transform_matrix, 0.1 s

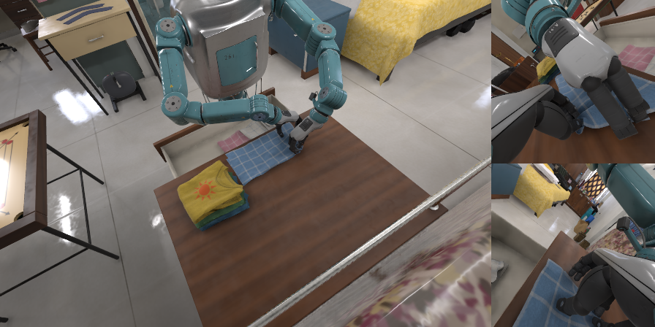R 549 -1 738, 2 10 -99, 20 97 10, 48, tips 15 15 124, 21 77 125, 4 78 125. L 632 -21 735, 0 -2 -100, 0 100 -2, 0, tips 17 -45 121, 22 -58 125, 4 -58 124. Base. Camera 1053 -409 1430, -55 21 -81, 51 85 -12
right matrix: -0.979 0.204 0.023 0.549 0.205 0.974 0.098 -0.001 -0.002 0.100 -0.995 0.738; gripper: 0.048; thumb: 0.015 0.015 0.124; index: 0.021 0.077 0.125; middle: 0.004 0.078 0.125
left matrix: -1.000 -0.002 -0.001 0.632 -0.002 1.000 -0.018 -0.021 0.001 -0.018 -1.000 0.735; gripper: 0.000; thumb: 0.017 -0.045 0.121; index: 0.022 -0.058 0.125; middle: 0.004 -0.058 0.124
base: 0.000 0.000 0.000

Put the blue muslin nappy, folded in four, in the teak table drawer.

right matrix: -0.970 0.242 0.002 0.550 0.242 0.970 0.027 0.000 0.004 0.027 -1.000 0.733; gripper: 0.050; thumb: 0.016 0.013 0.124
left matrix: -1.000 -0.002 -0.002 0.632 -0.002 1.000 -0.017 -0.021 0.002 -0.017 -1.000 0.733; thumb: 0.018 -0.061 0.114; index: 0.020 -0.045 0.119; middle: 0.005 -0.052 0.122
